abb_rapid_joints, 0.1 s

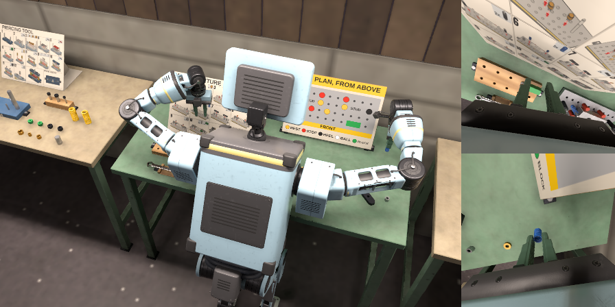R joints 128 71 -86 88 91 -100 -72, 512 -493 98, 1 0 -100, 100 0 1, 16. L joints 137 73 -79 125 -71 108 -111, 380 339 170, 0 0 -100, 23 -97 0, 30. Torso joints 341. Base. Camera -947 -322 1468, 64 25 -73, 33 -94 -4
T_ROB_R: MoveAbsJ [127.8,70.5,-85.6,88.1,91.3,-99.8,-72.4], vmax, fine, tool0;
T_ROB_R: g_MoveTo 16.2;
T_ROB_L: MoveAbsJ [137.2,73.1,-78.8,125.3,-70.6,108.1,-110.9], vmax, fine, tool0;
T_ROB_L: g_MoveTo 29.7;
Set_torso [340.9];
Set_base [0.0,0.0,0.0];

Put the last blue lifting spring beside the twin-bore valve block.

T_ROB_R: MoveAbsJ [128.0,74.0,-83.6,100.7,94.2,-101.9,-62.9], vmax, fine, tool0;
T_ROB_R: g_MoveTo 0.0;
T_ROB_L: MoveAbsJ [137.2,73.1,-78.9,125.4,-70.6,108.1,-110.9], vmax, fine, tool0;
